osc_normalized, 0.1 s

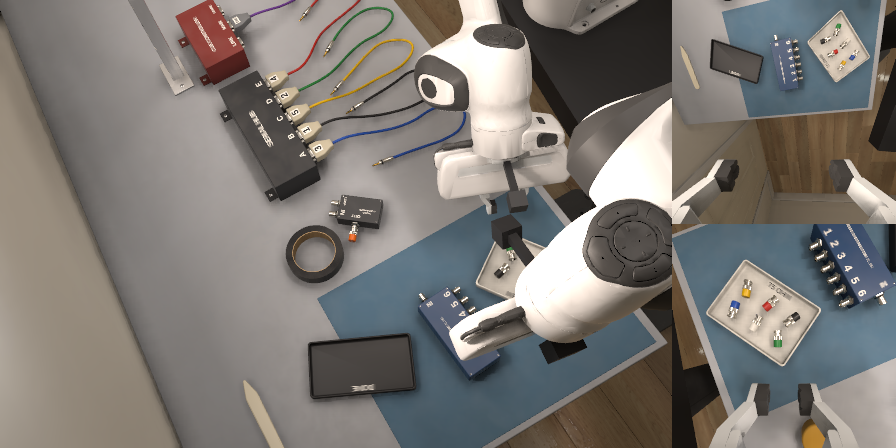R 388 48 96, 11 49 -86, 97 -24 -1, 24. L 498 286 325, 11 -11 -99, -99 -2 -11, 80. Camera 689 446 1096, -4 -43 -90, -93 34 -12

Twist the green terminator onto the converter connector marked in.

[-0.019, 0.044, -0.048, 0.004, -0.005, 0.021, 0.39, 0.000, 0.000, 0.000, 0.000, 0.000, 0.000, -1.00]
